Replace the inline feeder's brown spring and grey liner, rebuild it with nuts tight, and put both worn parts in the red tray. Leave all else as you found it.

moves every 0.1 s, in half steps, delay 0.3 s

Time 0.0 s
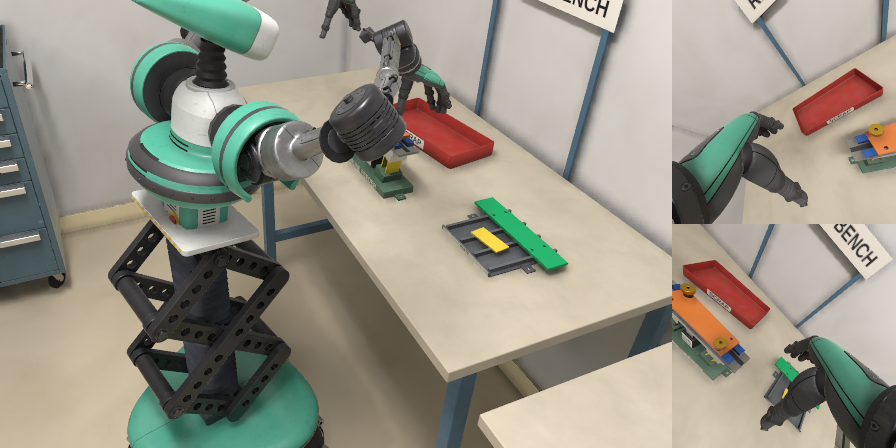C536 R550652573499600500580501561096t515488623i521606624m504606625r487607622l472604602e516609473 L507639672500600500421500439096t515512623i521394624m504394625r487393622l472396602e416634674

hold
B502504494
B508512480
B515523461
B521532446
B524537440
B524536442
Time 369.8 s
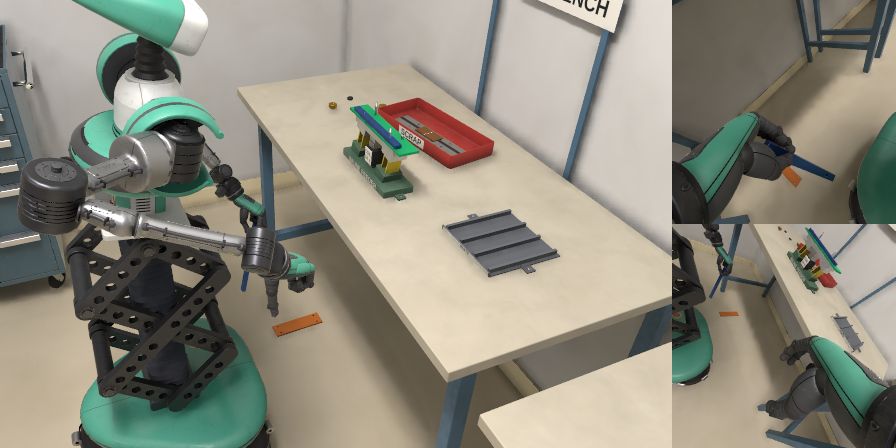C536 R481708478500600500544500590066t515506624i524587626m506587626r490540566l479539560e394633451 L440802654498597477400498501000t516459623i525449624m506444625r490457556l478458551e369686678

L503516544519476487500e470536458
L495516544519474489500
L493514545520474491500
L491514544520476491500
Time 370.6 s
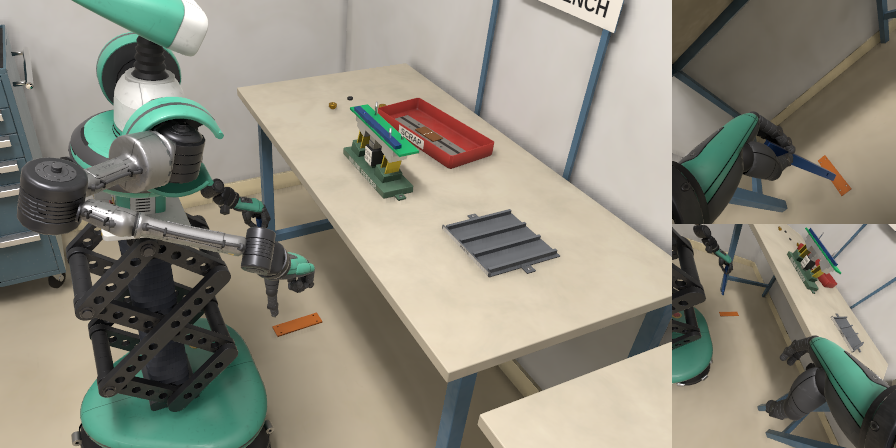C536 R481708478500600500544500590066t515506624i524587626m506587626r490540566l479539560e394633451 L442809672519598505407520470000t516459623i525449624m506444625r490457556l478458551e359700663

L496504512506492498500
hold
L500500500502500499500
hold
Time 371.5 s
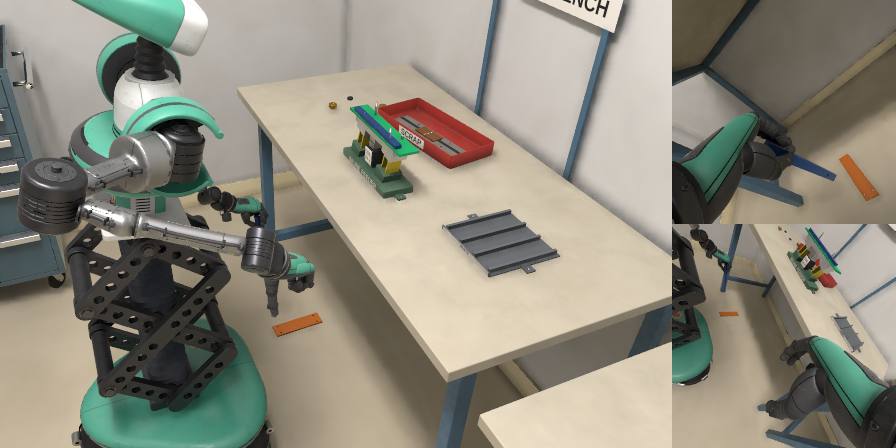C536 R481708478500600500544500590066t515506624i524587626m506587626r490540566l479539560e394633451 L441811679522596517412527462000t516459623i525449624m506444625r490457556l478458551e359704658

L501502504 B524514448
B528516438
B529516436
B526515442
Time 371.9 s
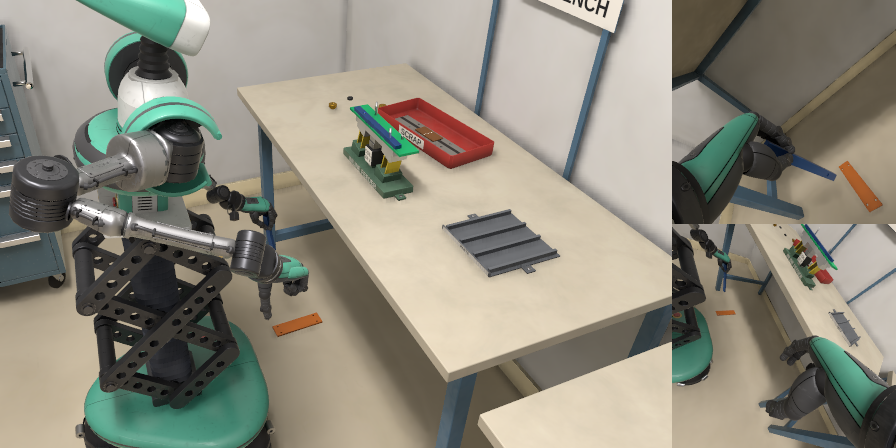C536 R477708476500600500550500587066t515506624i524587626m506587626r490540566l479539560e391633454 L452811679523596516409527468000t516459623i524449624m506444625r490457556l478458551e366704663

B520512455
B512507473
hold
hold
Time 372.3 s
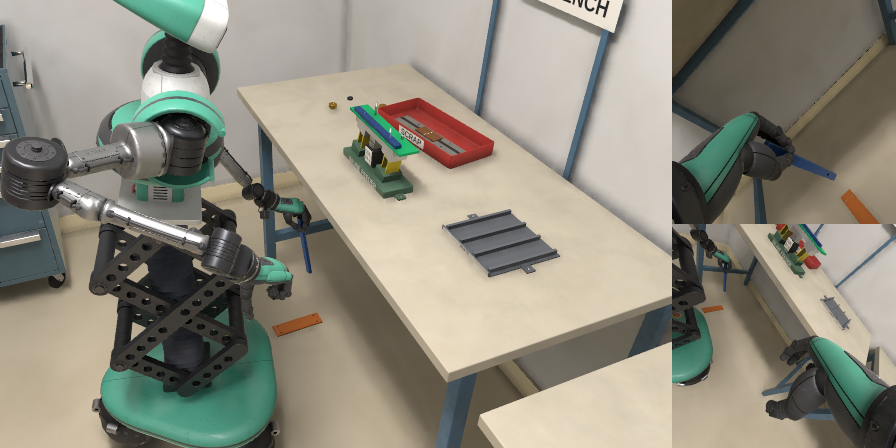C536 R470708474500600500564500577066t515506624i524587626m506587626r490540566l479539560e381633466 L480812678525596511405527484000t516459623i524449624m506444625r490457556l478458551e393704676

hold
hold
hold
hold
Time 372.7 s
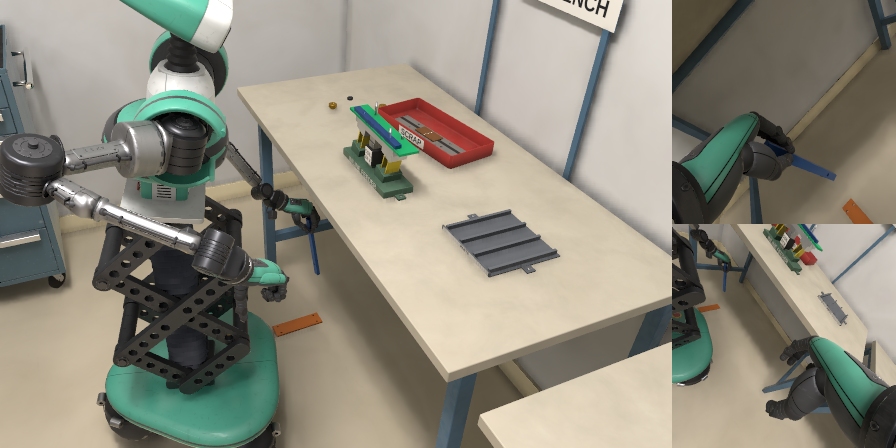C536 R468708473500600500566500575066t515506624i524587626m506587626r490540566l479539560e378633470 L484811677526596510405527487000t516459623i524449624m506444625r490457556l478458551e400704679

R500506500 L500504500
R499518498501500502500e506512500 L497514499e493518494
R502532499500500504500e511522502 L496528500e489532493
R504546500498500505500e517532505 L496540500501500502500e489544498
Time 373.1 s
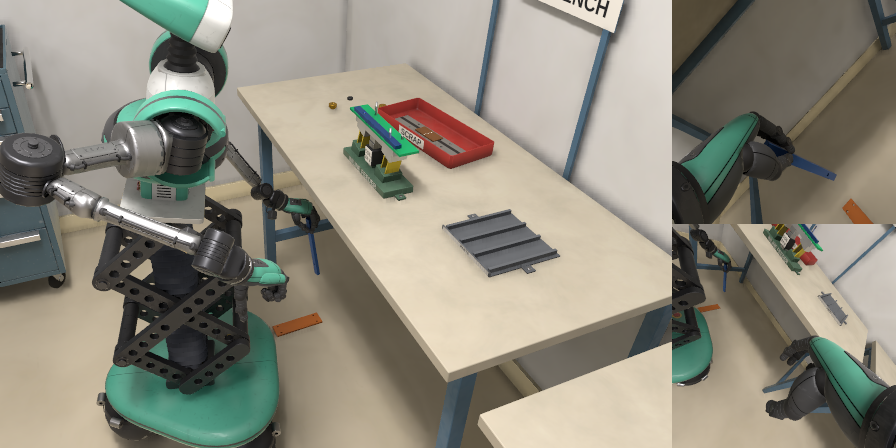C536 R469708473500600500566500575066t515506624i524587626m506587626r490540566l479539560e378633470 L484811677526596510405527487000t516459623i524449624m506444625r490457556l478458551e400704679

R505556502498500507500e518536504 L501546502e495548498
R504568500499500509500e525538499 L498556501e499554492
R504568499499500509500e527538499 L498554501500500500500e500552494
R502564499498500507500e526538501 L497548499e499550496
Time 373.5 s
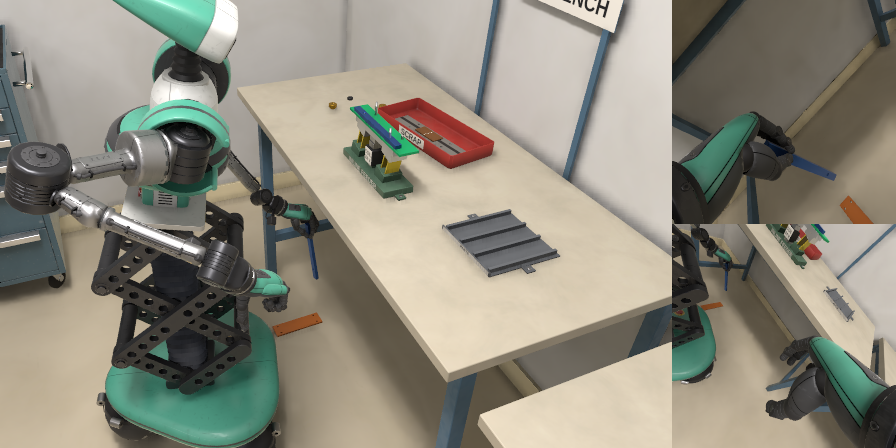C536 R469716473497600499566503575066t515506624i524587626m506587626r490540566l479539560e381636470 L484818677525596511404526487000t516459623i524449624m506444625r490457556l478458551e399710678

R502556499498500507500e521536505 L500542500e496544501
R503554501498500507500e523536504 L498542501e497544503
R503558501498500507500e525538504 L500542500500500500500e497544503
R502562499499500509500e527538503 L497544499e498546501
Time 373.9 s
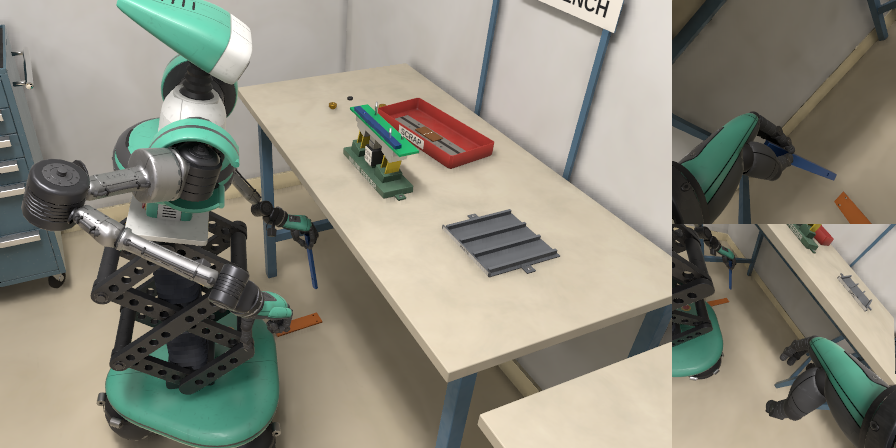C536 R469730473491600498566507575066t515506624i524587626m506587626r490540566l479539560e386644470 L483830677525596510404526487000t516459623i524449624m506444625r490457556l478458551e399721676

R502558499499500509500e525538504 L500542500e497544503
R502558499499500509500e527538505 L500542500e497544503
R503560501499500509500e527538505 L501542502e497544503
R502564499499500509500e529540504 L500542500e497544503
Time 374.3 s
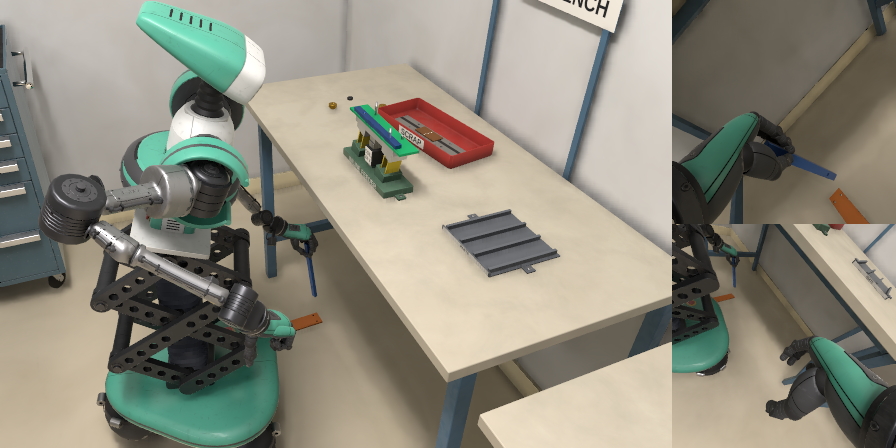C536 R469743473485599497565512575066t515506624i524587626m506587626r490540566l479539560e391652470 L483839677524596510404525487000t516459623i524449624m506444625r490457556l478458551e398730677

R500566500499500509500e531540503 L500544500e499546503
R500564500499500509500e529540504 L501542502e499544503
R500562500499500509500e529538504 L500540500e499544503
R500558500499500509500e530538506 L503538501e497542503
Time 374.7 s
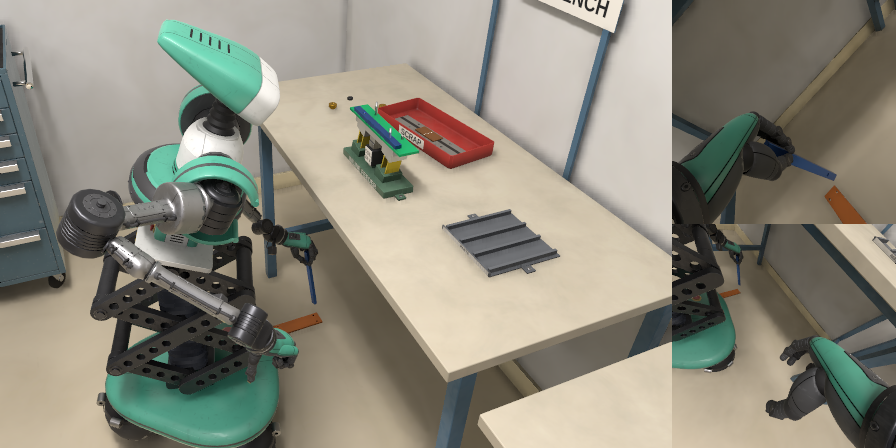C536 R470755473478598497564517575066t515506624i524587626m506587626r490540566l479539560e397660471 L483848677524596510404525487000t516459623i524449624m506444625r490457556l478458551e398740677

R500562500498500511500e532540505 L502540499e496544501
R500562500498500511500e532540507 L503538501e496544501
R500554500499500509500e528540511 L503530501499500498500e492540503
R498538501500500506500e519532517 L504520500t501473487m498526481e490532502
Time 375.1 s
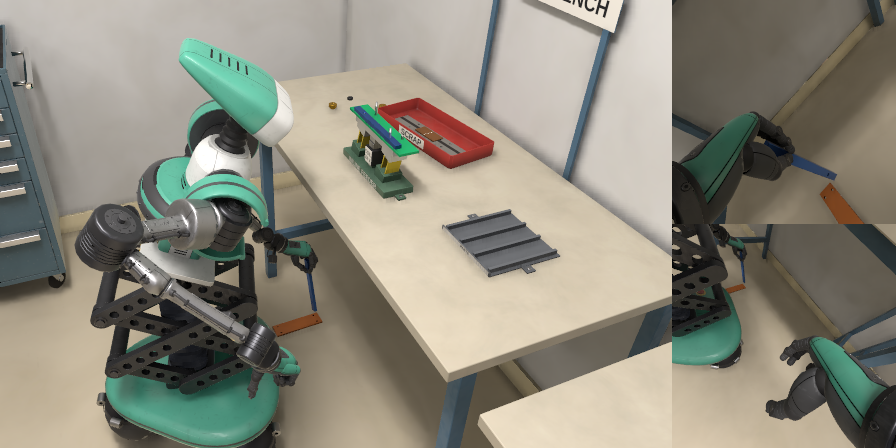C536 R469768473472596496563522574066t515506624i524587626m506587626r490540566l479539560e404668472 L483857677524596510404526487000t516459623i524449624m506444625r490457556l478458551e398749678

R498520501e510518511 L504508500501500497500e492522495
Re503506503 L504500500e495510491
hold
hold
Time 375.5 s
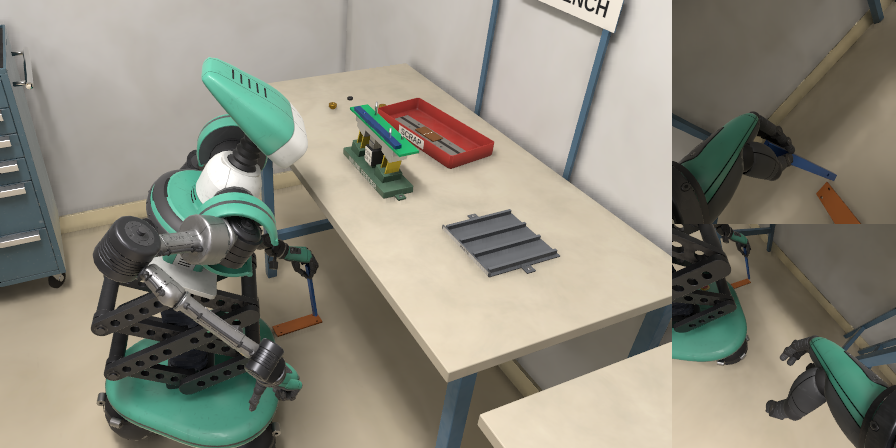C536 R469778473466594495562526574066t515506624i524587626m506587626r490540566l479539560e409676474 L484863677525596510404526487000t515459623i524449624m506444625r490457556l478458551e396757678

hold
L500500500
R500502500 L499504498500502500500
L497510497501506504500
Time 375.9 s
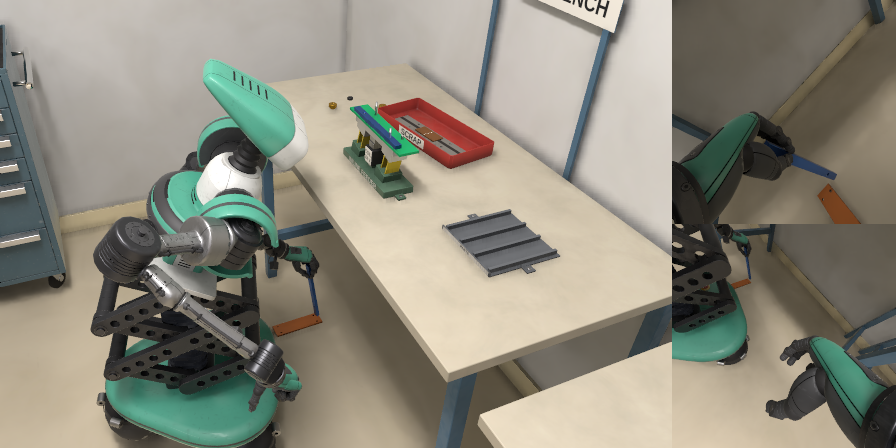C536 R469778473466594495562526574066t515506624i524587626m506587626r490540566l479539560e409677475 L484862677526596511405527487000t515459623i524449624m506444625r490457556l478458551e396758677

L496518495504510505500
L495522493505514507500
L495526491505514509500
L497524491505514509500
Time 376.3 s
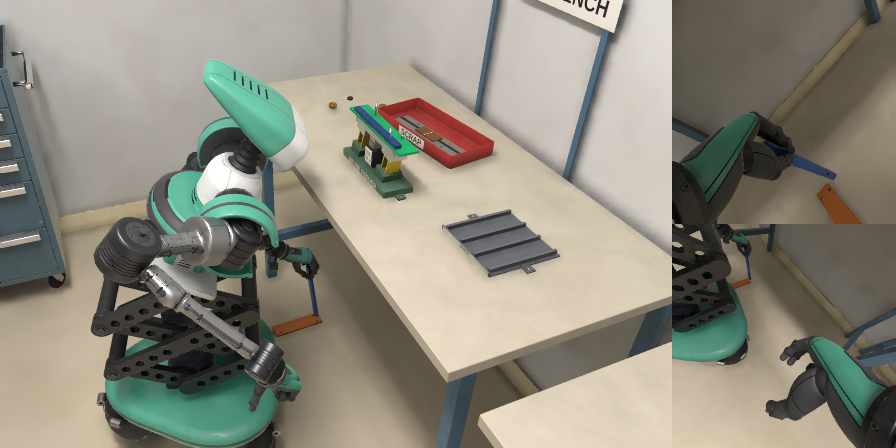C536 R469779473466594495562526574066t515506624i524587626m506587626r490540566l479539560e410677474 L484864677525596511404526490000t515459623i524449624m506444625r490457556l478458551e396758677

L494524489503514509500i497509496
L497524492505516507500
L495526493503516508500
L497524492503516508500
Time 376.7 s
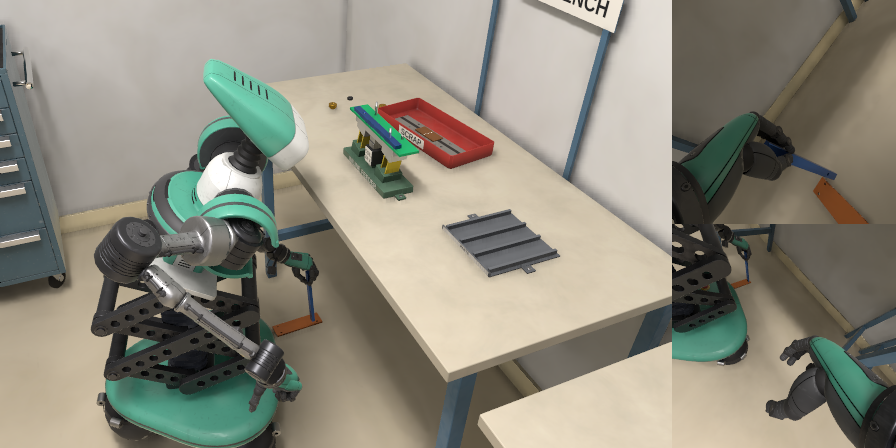C536 R469779473466594495562526574066t515506624i524587626m506587626r490540566l479539560e410677474 L483869675520597512402520501000t515459623i524449624m506444625r490457556l478458551e399760677

L495522493503514509500
L495524491505514509500
L497522492505514507500
L497520492503514508500
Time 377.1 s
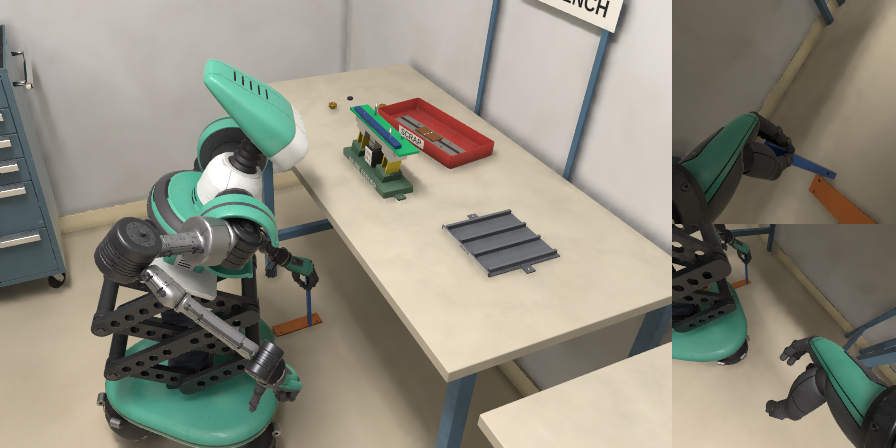C536 R469779473466594495562526574066t515506624i524587626m506587626r490540566l479539560e410677474 L482874674516598512402515512000t515459623i524449624m506444625r490457556l478458551e403762679

L497516497502510506500
L497512497501506504500
L497506499501504502500
hold
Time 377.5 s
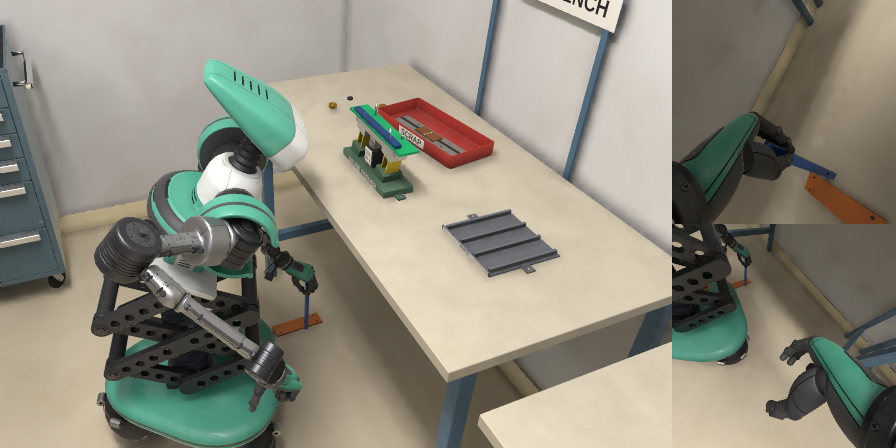C536 R469779473466594495562526574066t515506624i524587626m506587626r490540566l479539560e410677474 L482879672512598513403509522000t515459623i524449624m506444625r490457556l478458551e406764679

hold
hold
hold
hold
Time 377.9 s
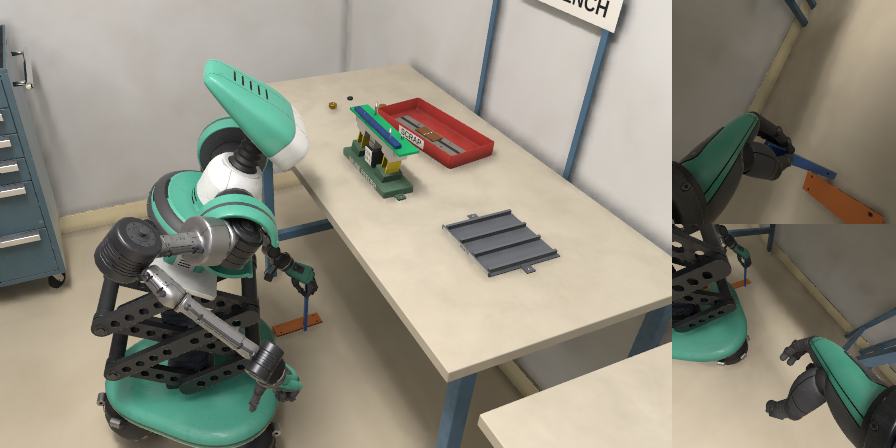C536 R469779473466594495562526574066t515506624i524587626m506587626r490540566l479539560e410677474 L481880672511598514403508524000t515459623i524449624m506444625r490457556l478458551e409764680

hold
L499502498
L499504498
L500504500
L501504502
hold
L500504500
hold
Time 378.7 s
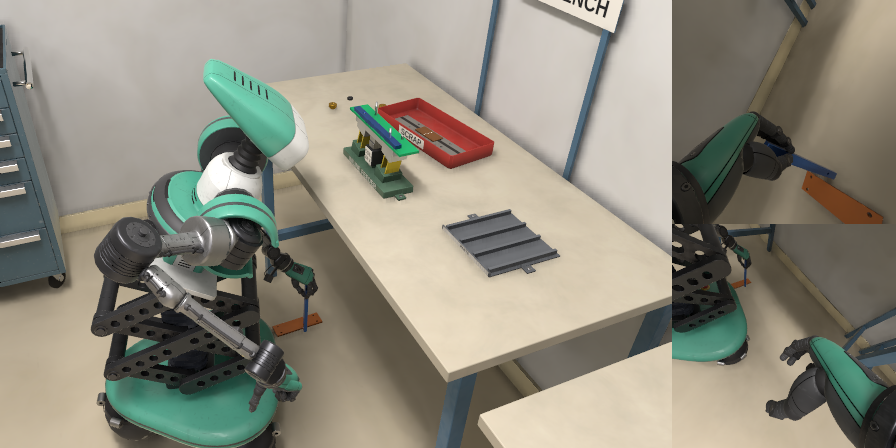C536 R469779473466594495562526574066t515506624i524587626m506587626r490540566l479539560e410677474 L481881672511598513403508524000t515459623i524449624m506444625r490457556l478458551e409764680

L499504498
L500504500
L500504500
L501502502
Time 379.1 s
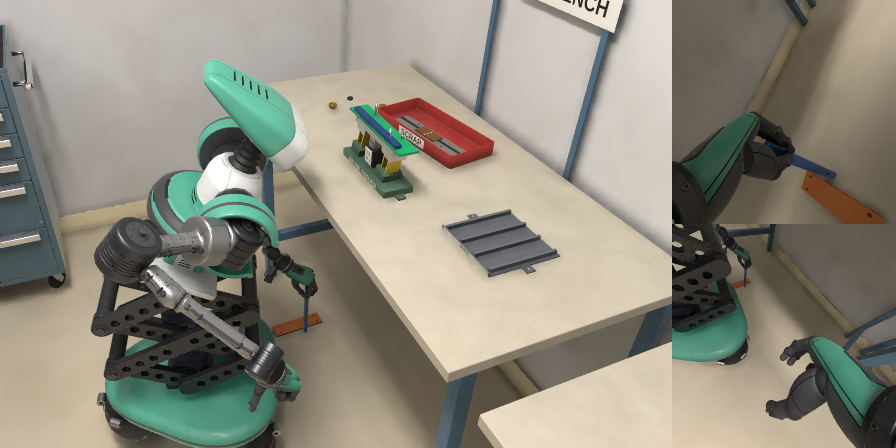C536 R469779473466594495562526574066t515506624i524587626m506587626r490540566l479539560e410677474 L481882672511598513403508524000t515459623i524449624m506444625r490457556l478458551e410764680

L498504501
L498504501
L500504500
hold
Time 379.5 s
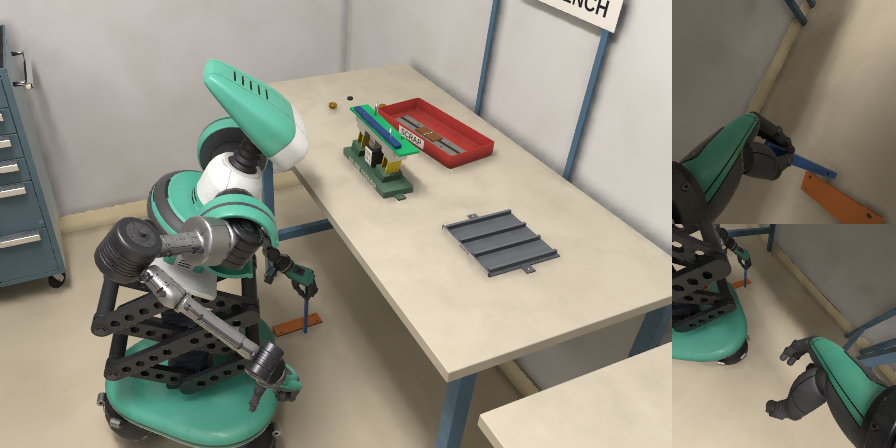C536 R469779473466594495562526574066t515506624i524587626m506587626r490540566l479539560e410677474 L481883672511598513403508524000t515459623i524449624m506444625r490457556l478458551e411765680

L500504500
hold
L500504500
L500504500
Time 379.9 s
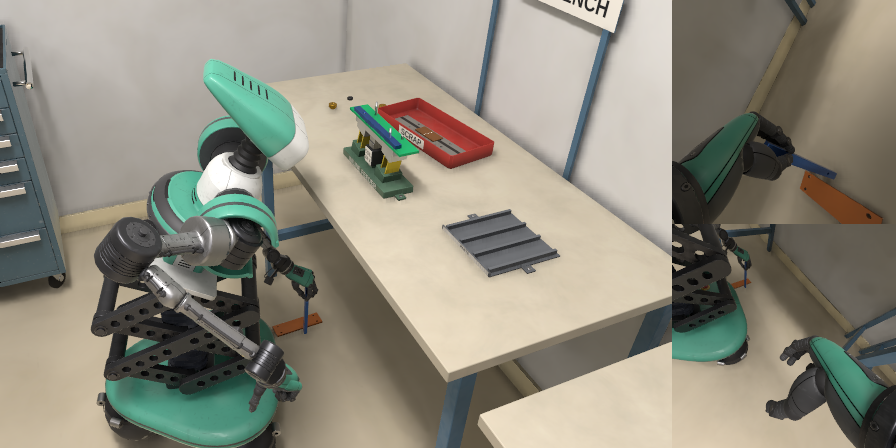C536 R469779473466594495562526574066t515506624i524587626m506587626r490540566l479539560e410677474 L481883672511598513403508524000t515459623i524449624m506444625r490457556l478458551e412765680

hold
L500502500
L500504500
L500504500
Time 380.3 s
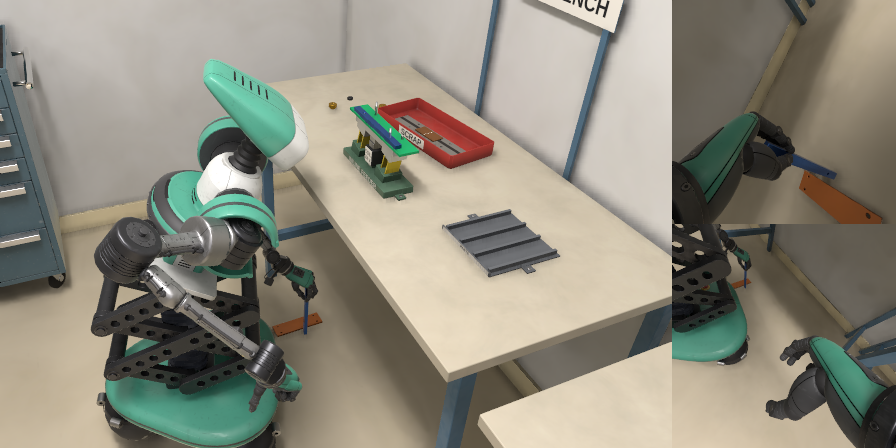C536 R469779473466594495562526574066t515506624i524587626m506587626r490540566l479539560e410677474 L481885672511598513403508524000t515459623i524449624m506444625r490457556l478458551e413766680

L500504500
hold
L500504500
L500498500
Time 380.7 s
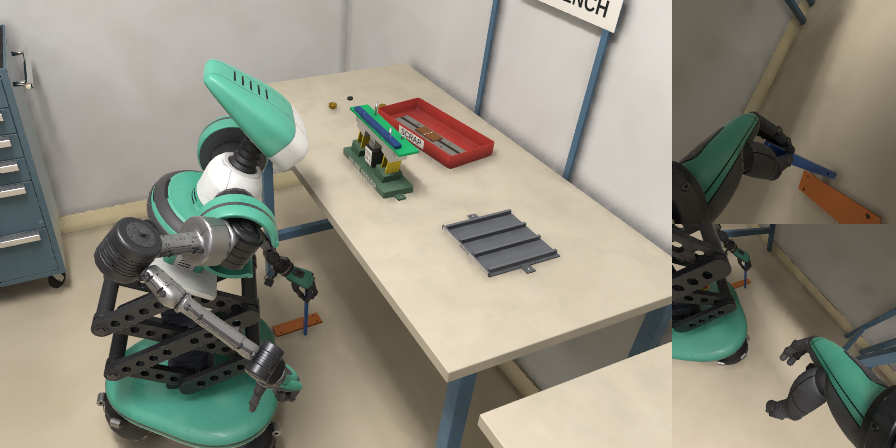C536 R469779473466594495562526574066t515506624i524587626m506587626r490540566l479539560e410677474 L481886672511598514403508524000t515459623i524449624m506444625r490457556l478458551e414766680

hold
hold
hold
hold
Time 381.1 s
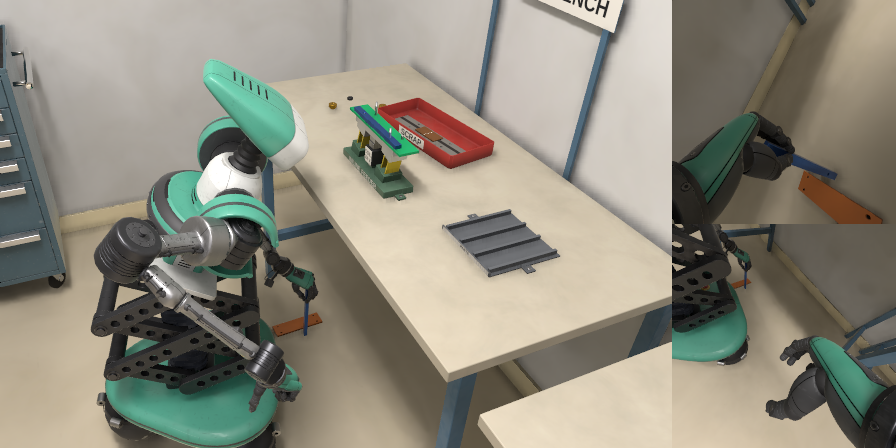C536 R469779473466594495562526574066t515506624i524587626m506587626r490540566l479539560e410677474 L481886672511598514403508524000t515459623i524449624m506444625r490457556l478458551e415766680

hold
L498498507
L495496515501502502500
L493496522503502501500
L493496522
L490498519
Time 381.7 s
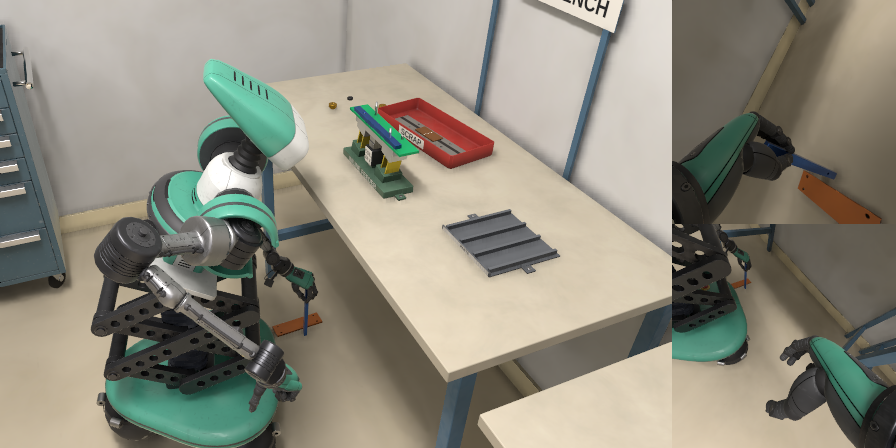C536 R469779473466594495562526574066t515506624i524587626m506587626r490540566l479539560e410677474 L481886672511598513403508524000t515459623i524449624m506444625r490457556l478458551e415766680

L485498518
L483500517
L483500517
L485498516
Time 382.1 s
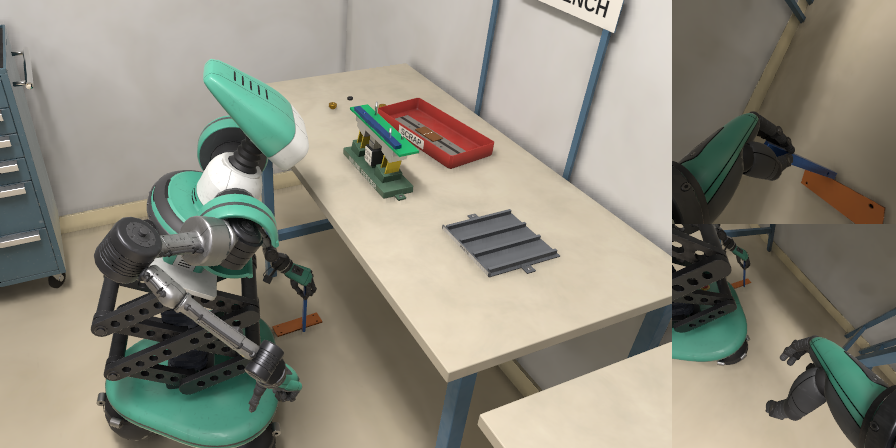C536 R469779473466594495562526574066t515506624i524587626m506587626r490540566l479539560e410677474 L479885676511598514403507525000t515459623i524449624m506444625r490457556l478458551e416764683

L484498514
L484500514
L482500515
L485500516
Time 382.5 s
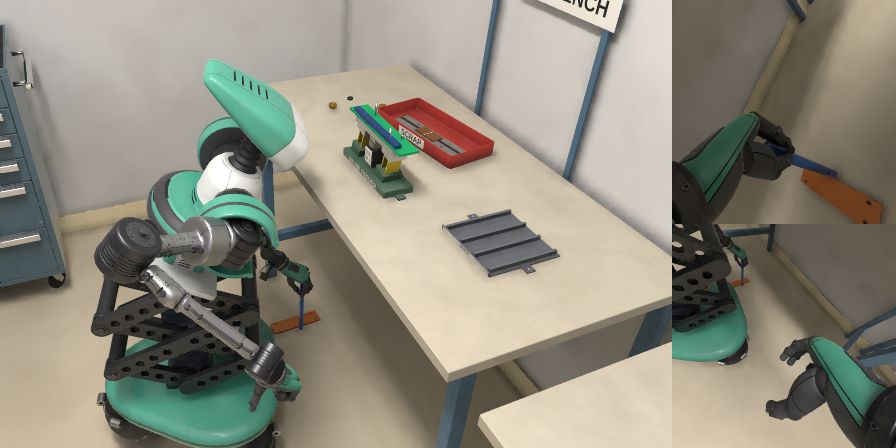C536 R469779473466594495562526574066t515506624i524587626m506587626r490540566l479539560e410677474 L476885680511598514403507525000t515459623i524449624m506444625r490457556l478458551e416762685

L484500514t502472486i497508496m498525481
L485498516
L483498517
L483500517
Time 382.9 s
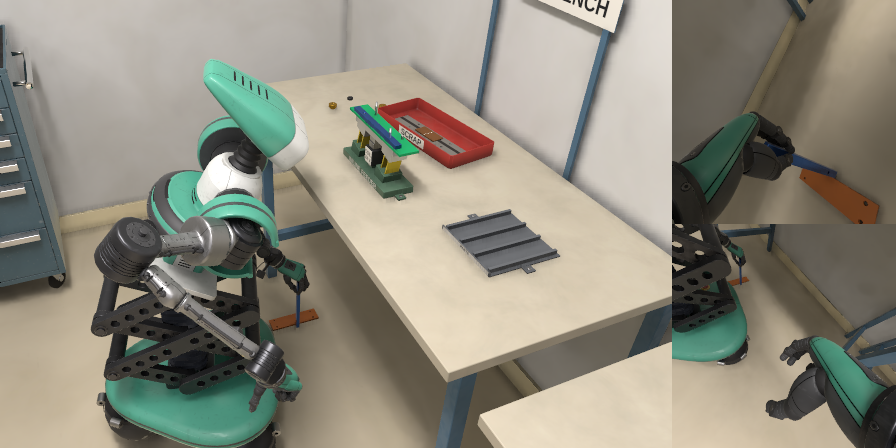C536 R469779473466594495562526574066t515506624i524587626m506587626r490540566l479539560e410677474 L473885683511598514403507525000t515459623i524449624m506444625r490457556l478458551e416761686

L484500514
L484500514
L484500514
L487500511
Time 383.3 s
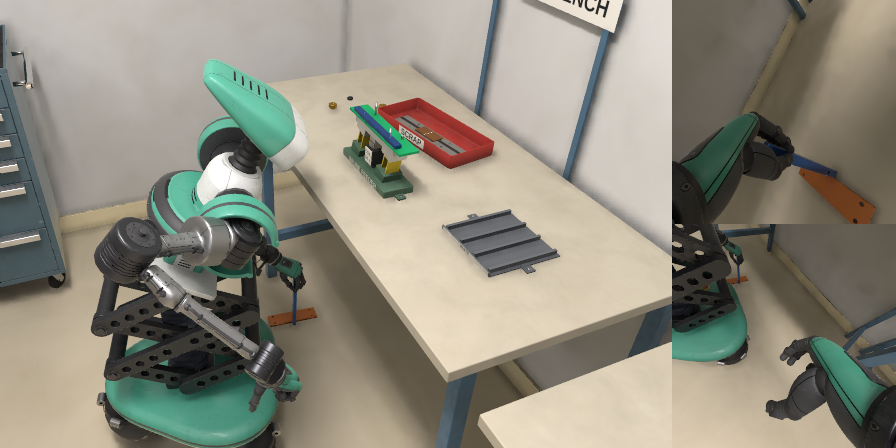C536 R469779473466594495562526574066t515506624i524587626m506587626r490540566l479539560e410677474 L469885686511598514403507525000t515459623i524448624m506444625r490457556l478458551e417760688

L493498509
hold
hold
hold
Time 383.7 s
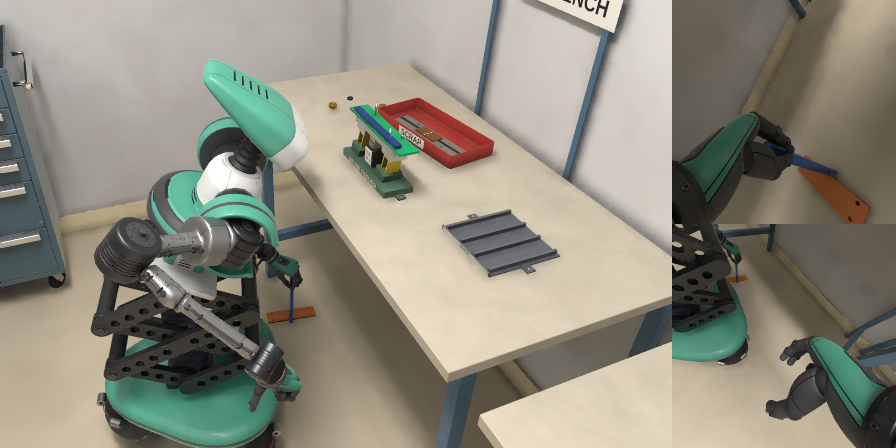C536 R469779473466594495562526574066t515506624i524587626m506587626r490540566l479539560e410677474 L466885689511598514403507525000t515459623i524448624m506444625r490457556l478458551e417759688

hold
hold
L505496492503496501500
L512494487504492500500
L521492488503488501500
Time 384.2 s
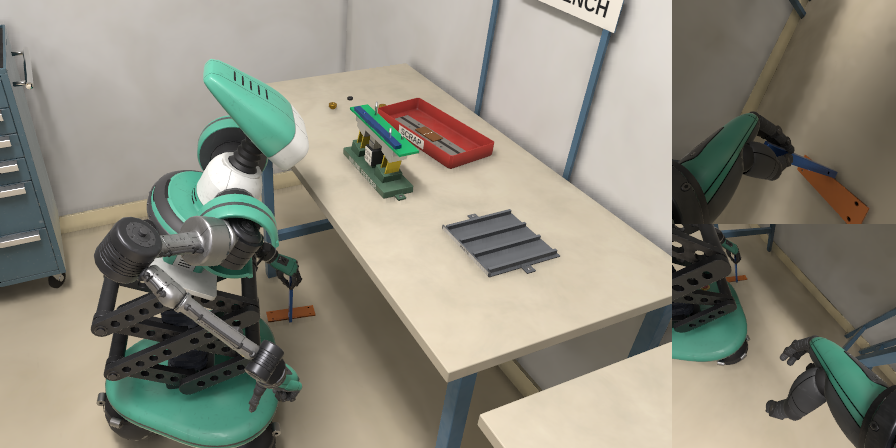C536 R469779473466594495562526574066t515506624i524587626m506587626r490540566l479539560e410677474 L466885689511598514403507525000t515459623i524448624m506444625r490457556l478458551e417759688

L527492492502486499500
L533494498502486499500
L536496506500486500500
L541496508500486500500e504514488
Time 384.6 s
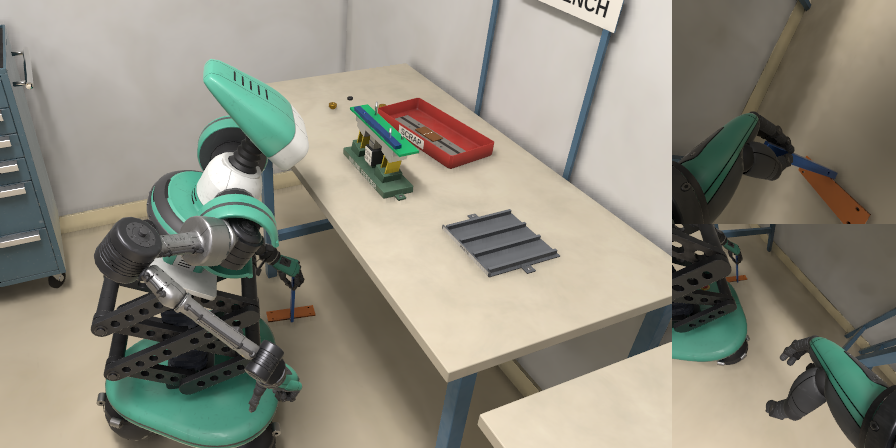C536 R469779473466594495562526574066t515506624i524587626m506587626r490540566l479539560e410677474 L469884687509598516402506519000t515459623i524448624m506444625r490457556l478458551e414759687

L540496509500486500500e503516484
L534496507500488500500
L527496505500490500500
L518498504502492499500
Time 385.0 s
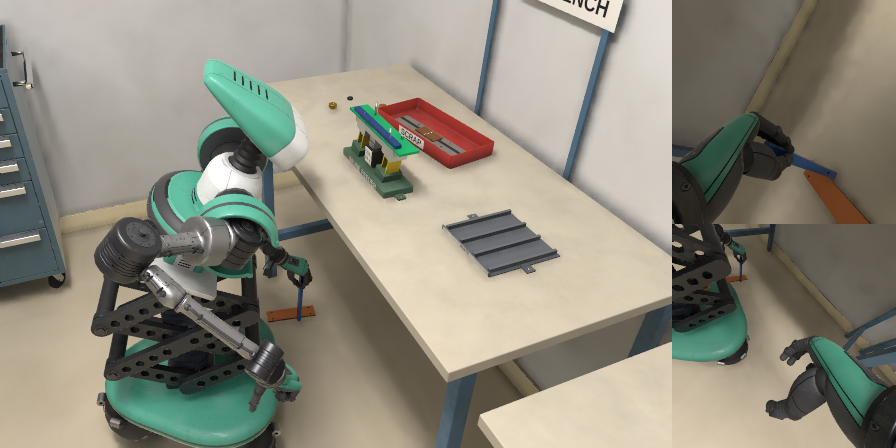C536 R469779473466594495562526574066t515506624i524587626m506587626r490540566l479539560e410677474 L477884688507598518401506509000t515459623i524448624m506444625r490457556l478458551e413762684

L512498504
hold
hold
hold
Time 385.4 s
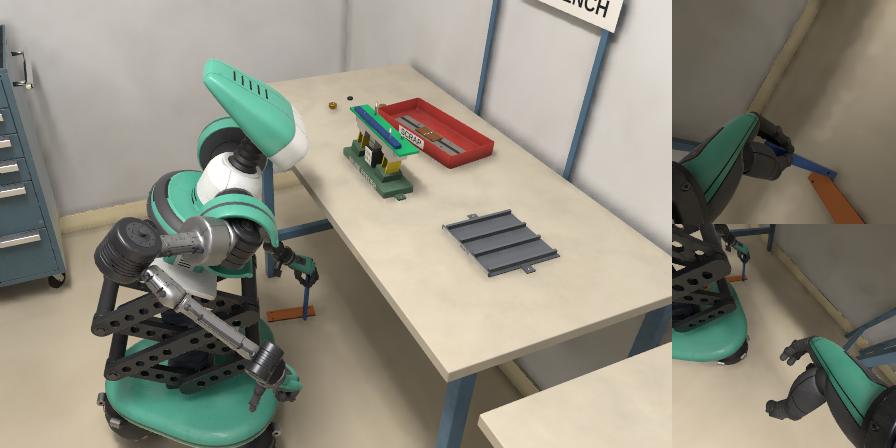C536 R469779473466594495562526574066t515506624i524587626m506587626r490540566l479539560e410677474 L482883689506598519400506502000t515459623i524448624m506444625r490457556l478458551e412765680

hold
L503498497 B500501501
L506498493 B499502502
L509500490 B498503503
L512500487498502501500 B497505503
L517498481 B496507505
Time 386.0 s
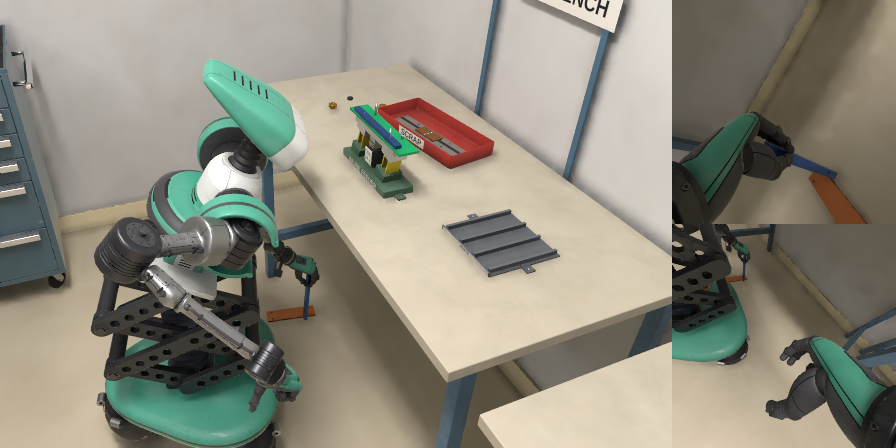C536 R469779473466594495562526574066t515506624i524587626m506587626r490540566l479539560e410677474 L482883690506598519400506502000t515459623i524448624m506444625r490457556l478458551e412766679

L522498479499502498500 B495508506
L525500474499504498500 B495509507
L528498473 B494510508
L529498468500504500500 B494511509
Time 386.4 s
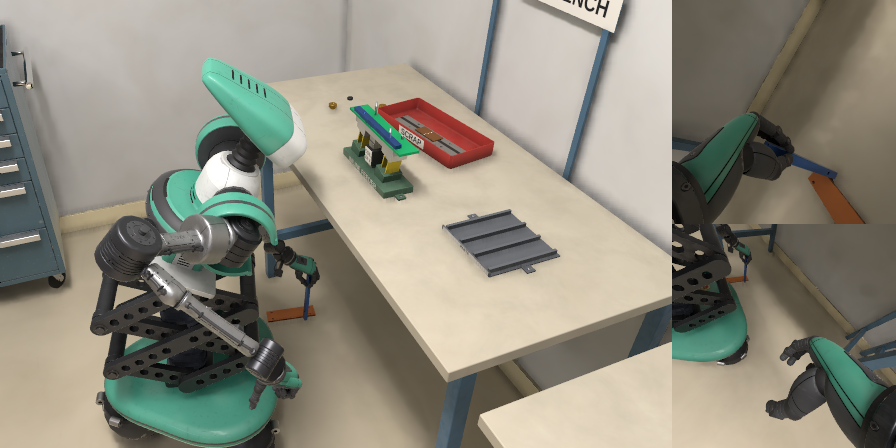C536 R469779475466594495561526575066t515506624i524587626m506587626r490540566l479539560e409677476 L482883689506598518400506502000t515459623i524448624m506444625r490457556l478458551e410767680

L531498467500504500500 B493512510
L536498463500504500500 B493513510
L537498463500504500500 B492513511
L539498460500506500500 B492514512
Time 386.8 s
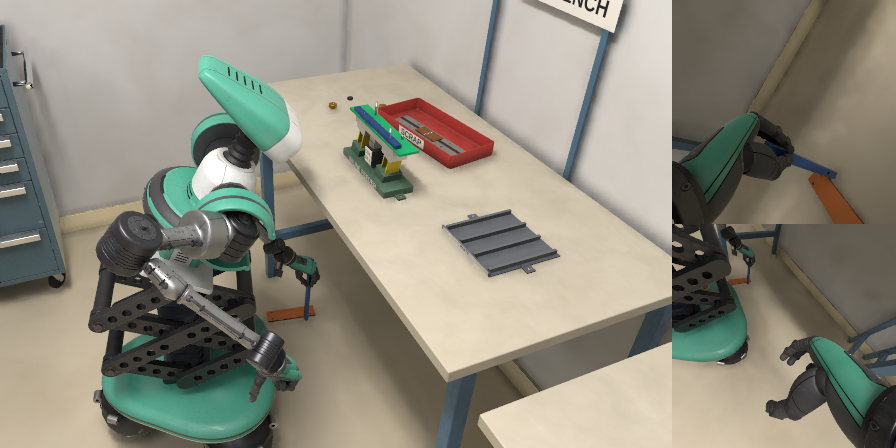C536 R468779480466594494559526576066t515506624i524587626m506587626r490540566l479539560e409677480 L482884689507598518400506502000t515459623i524448624m506444625r490457556l478458551e408768683

L538498458500506500500 B491515512
L539498460500504500500 B491515512
L541498460500504500500 B491515512
L540496458500506500500 B491515512
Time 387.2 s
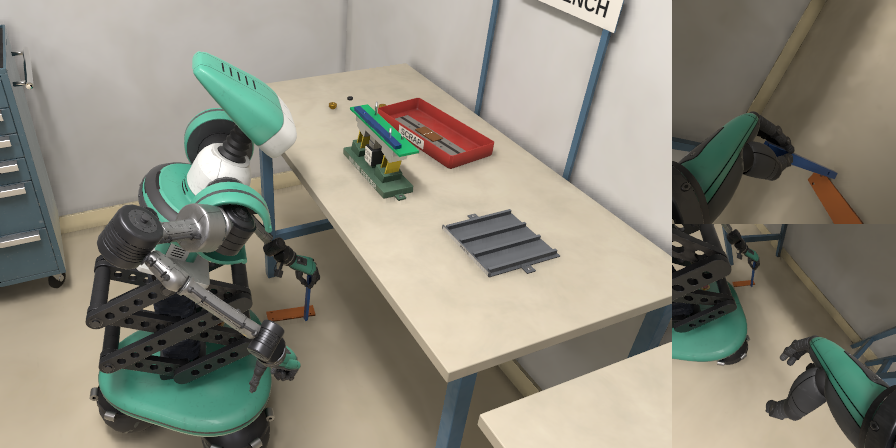C536 R467779487466594493557526578066t515506624i524587626m506587626r490540566l479539560e408677485 L482884689506598518400506502000t515459623i524448624m506444625r490457556l478458551e407769689

L540498458 B491515512
L539498460500504500500 B492514512
L537498461500504500500 B492514512
L535498462500506500500 B492514511
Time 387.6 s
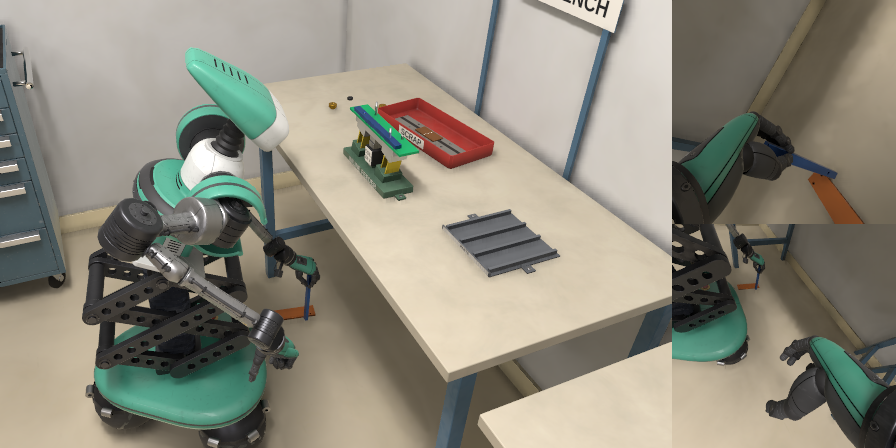C536 R465779495467594492554526580066t515506624i524587626m506587626r490540566l479539560e406677491 L482883689506598519400506502000t515459623i524448624m506444625r490457556l478458551e405771694

L534498464 B492513510
L533496467500504500500 B493512509
L529498470500504500500 B494511509
L526498473 B494510508
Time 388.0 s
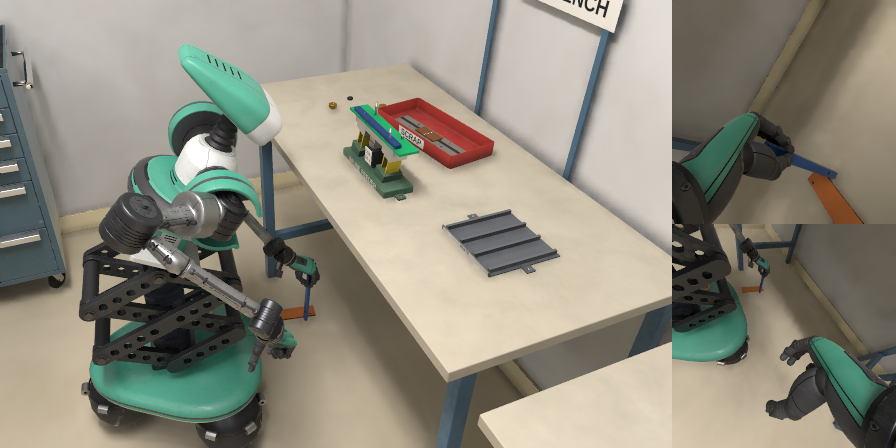C536 R464779503467594491551526582066t515506624i524587626m506587626r490540566l479539560e405677496 L482884689506598519400506502000t515459623i524448624m506444625r490457556l478458551e403773697

L523498477500502500500 B495509507
L520496480500502500500e510508488 B496508506
L517498481500502500500 B497506506
L512500485500502500500 B497505504
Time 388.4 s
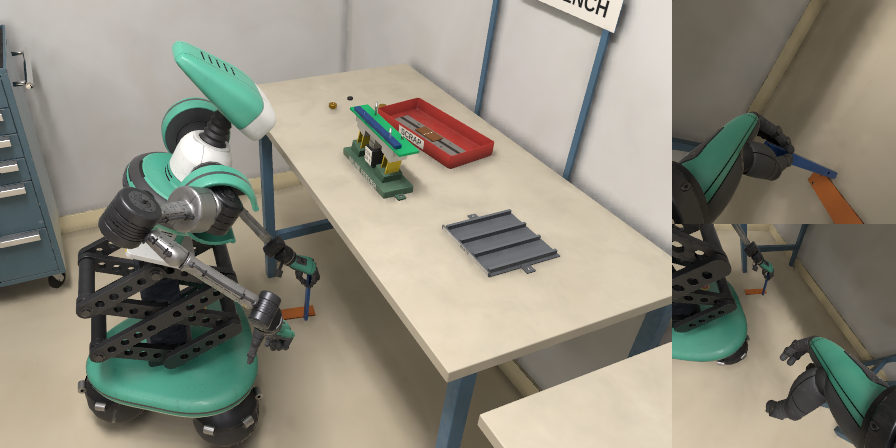C536 R462779508467594490549526583066t515506624i524587626m506587626r490540566l479539560e404677500 L482884689506598519400506502000t515459623i524448624m506444625r490457556l478458551e401775699

L509498490 B498503503
L505498496 B498502501
hold
hold
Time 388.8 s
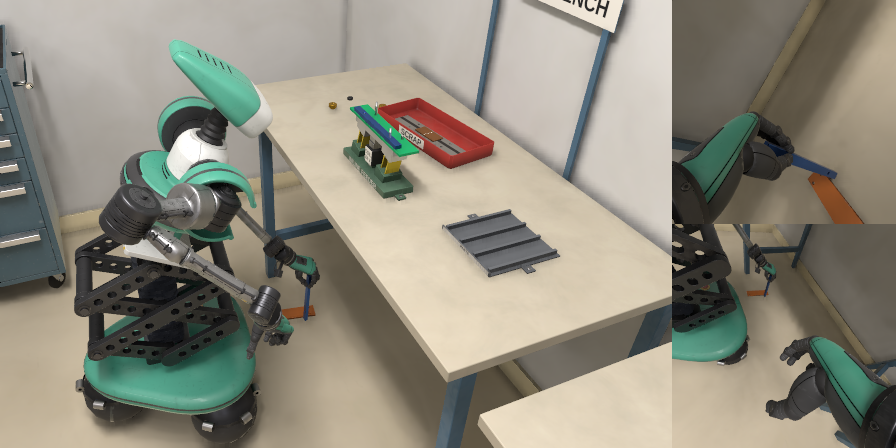C536 R462779512467594489548526584066t515506624i524587626m506587626r490540566l479539560e403677503 L482884689506598519400506502000t515459623i524448624m506444625r490457556l478458551e400776699

hold
L500498500
hold
hold
